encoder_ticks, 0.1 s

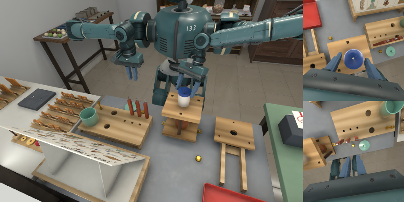R joints 107 51 -88 132 -72 94 82, 313 -165 997, 0 0 -100, -1 -100 0, 17. L joints 122 40 -108 144 -97 66 78, 325 85 973, 37 -19 -91, -46 -89 0, 68. Torso joints 340. Base. Camera 851 144 1418, -66 -28 -69, -32 94 -7
3269,2631,1042,3551,1228,3116,2986,17,3436,2506,820,3682,939,2802,2940,68,340,0,0,2048

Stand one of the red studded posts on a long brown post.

3269,2631,1043,3551,1229,3116,2987,17,3437,2505,820,3681,942,2802,2938,75,340,0,0,2048
